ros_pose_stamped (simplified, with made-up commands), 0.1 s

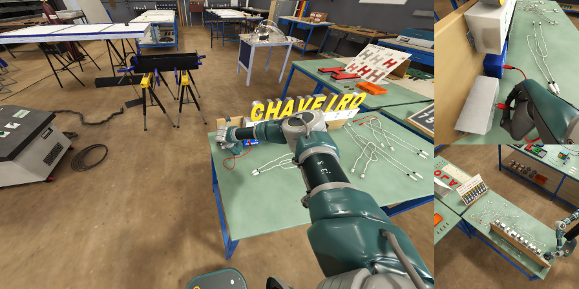R 675 -209 49, 49 16 -86, -18 -94 -28, 0, tips 16 35 106, 18 56 109, 7 44 64, -10 42 57, -21 41 52. Base. Head -11 46. Camera 133 -19 666, 68 -14 -72, -20 -98 0
pose: {position: {x: 0.6753, y: -0.2086, z: 0.0491}, orientation: {x: -0.955, y: 0.125, z: -0.242, w: 0.117}}
gripper: {position: 0.0000}
thumb: {thumb_x: 0.0163, thumb_y: 0.0351, thumb_z: 0.1061}
index: {index_x: 0.0184, index_y: 0.0560, index_z: 0.1086}
middle: {middle_x: 0.0067, middle_y: 0.0441, middle_z: 0.0642}
ring: {ring_x: -0.0102, ring_y: 0.0421, ring_z: 0.0574}
little: {little_x: -0.0215, little_y: 0.0411, little_z: 0.0522}
base: {forward: 0.0000, left: 0.0000, turn_left: 0.000}
head: {pan: -0.200, tilt: 0.799}

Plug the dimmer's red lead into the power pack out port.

pose: {position: {x: 0.6802, y: -0.2093, z: 0.0504}, orientation: {x: -0.955, y: 0.128, z: -0.241, w: 0.116}}
thumb: {thumb_x: 0.0203, thumb_y: 0.0551, thumb_z: 0.0931}
index: {index_x: 0.0234, index_y: 0.0360, index_z: 0.0936}
middle: {middle_x: 0.0067, middle_y: 0.0452, middle_z: 0.0632}
ring: {ring_x: -0.0102, ring_y: 0.0431, ring_z: 0.0564}
little: {little_x: -0.0218, little_y: 0.0415, little_z: 0.0513}
head: {pan: -0.199, tilt: 0.799}
